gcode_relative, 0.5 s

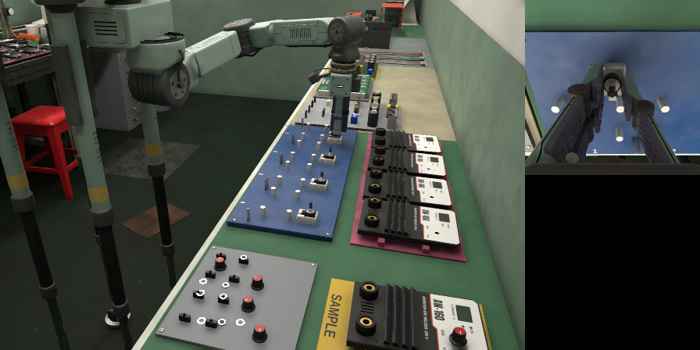R 640 181 858, 0 0 -100, -2 -100 0, 18. Base. Camera 735 -927 1264, -24 86 -45, 96 26 0

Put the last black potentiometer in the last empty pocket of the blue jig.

G91 G1 X-0.1 Y-0.1 Z-5.3 A0.0 B0.0 C-1.0 S13.2
